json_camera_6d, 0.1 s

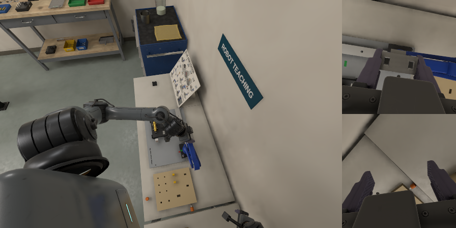R 309 519 641, 8 51 86, -36 82 -45, 94. L 113 128 792, 49 34 80, 18 86 -47, 55. Base. Head 61 61. Camera 1782, 0 -48 -88
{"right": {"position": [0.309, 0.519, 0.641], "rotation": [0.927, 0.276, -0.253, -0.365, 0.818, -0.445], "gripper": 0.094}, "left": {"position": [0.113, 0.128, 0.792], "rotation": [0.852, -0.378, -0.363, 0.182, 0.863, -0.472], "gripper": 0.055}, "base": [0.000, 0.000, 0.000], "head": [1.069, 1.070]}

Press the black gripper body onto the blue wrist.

{"right": {"position": [0.309, 0.519, 0.641], "rotation": [0.927, 0.276, -0.253, -0.365, 0.818, -0.445], "gripper": 0.094}, "left": {"position": [0.113, 0.130, 0.797], "rotation": [0.852, -0.378, -0.363, 0.182, 0.863, -0.472], "gripper": 0.046}, "base": [0.000, 0.000, 0.000], "head": [1.067, 1.070]}
